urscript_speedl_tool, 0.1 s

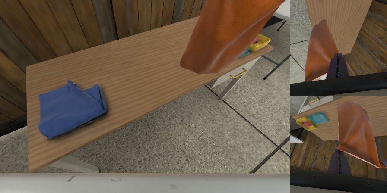R 399 56 400, -3 58 81, -100 0 -4, 5. L 182 55 446, 28 71 64, -64 -35 68, 3. Base. Head 0 55. Camera 1351, 0 81 58, 100 0 0

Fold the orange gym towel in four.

speedl(in_tool([0.000, 0.000, 0.000, 0.00, 0.00, 0.00]), a=5) # right
rq_move(249) # right
speedl(in_tool([0.000, 0.000, 0.000, 0.00, 0.00, 0.00]), a=5) # left
rq_move(250) # left
set_base([0.002, 0.000, -0.52])
set_head([0.00, 0.00])
